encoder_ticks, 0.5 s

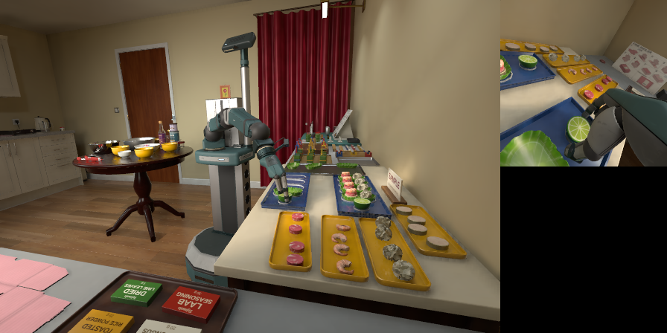R joints -48 68 35 38 24, 586 618 32, -13 22 -97, 88 48 -1, 36, tips 15 11 125, 15 82 125, 6 43 74. Torso joints 519. Base. Camera 1324 855 314, -88 -43 -23, -43 90 -4
1506,2822,2448,2477,2320,36,15,11,125,15,82,125,6,43,74,519,0,0,2048

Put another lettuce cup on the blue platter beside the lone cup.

1506,2810,2437,2500,2320,36,15,12,125,15,83,125,6,44,73,519,0,0,2048
